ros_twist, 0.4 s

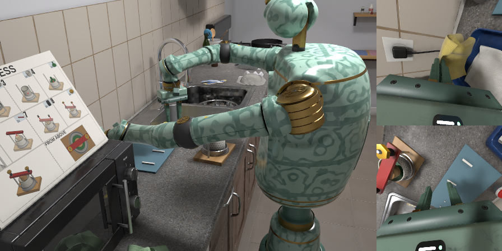R 485 -188 185, -1 0 -100, 78 63 0, 38. L 770 53 131, 88 -9 -47, -47 6 -88, 3. Base. Camera 128 1126 726, 20 -90 -39, -98 -21 -4

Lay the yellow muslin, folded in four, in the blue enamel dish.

right_twist: {linear: {x: 0.000, y: 0.000, z: 0.000}, angular: {x: 0.00, y: 0.00, z: 0.00}}
right_gripper: {position: 0.038}
left_twist: {linear: {x: -0.043, y: 0.005, z: -0.020}, angular: {x: 0.01, y: 0.15, z: 0.00}}
left_gripper: {position: 0.001}
cmd_vel: {linear: {x: 0.000, y: 0.000}, angular: {z: 0.000}}
